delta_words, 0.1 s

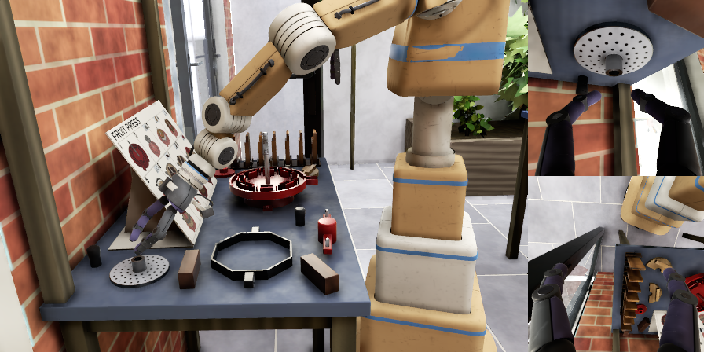R 231 163 1468, 0 100 0, -4 0 -100, 126, tips 0 -74 146, 0 74 147. L -264 373 746, -67 67 -32, 43 0 -90, 40, tips 0 29 146, 0 -28 146. Base. Camera 441, -2 32 95, 100 5 0

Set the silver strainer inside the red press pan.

R right 0i500500500 L left 1 down 12 close 1t500499499i500499500
